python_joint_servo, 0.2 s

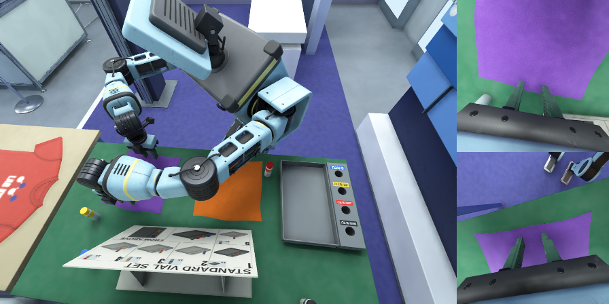R joints 121 23 -90 102 89 -90 37, 479 -56 30, 0 0 -100, -68 73 0, 35. L joints 124 11 -94 60 -87 88 -89, 637 74 38, 1 0 -100, -67 74 -1, 35. Torso joints 331. Base. Camera 488 545 760, -31 -46 -83, -78 62 -4
right.servo_j([2.116, 0.396, -1.564, 1.788, 1.560, -1.578, 0.645])
right.gripper.move(0.035)
left.servo_j([2.170, 0.190, -1.634, 1.039, -1.515, 1.532, -1.561])
left.gripper.move(0.035)
torso.move(0.331)
base.move(0.000, 0.000, 0.000)

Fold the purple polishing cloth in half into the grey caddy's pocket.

right.servo_j([2.092, 0.397, -1.576, 1.789, 1.531, -1.559, 0.648])
left.servo_j([2.149, 0.191, -1.642, 1.041, -1.527, 1.510, -1.560])
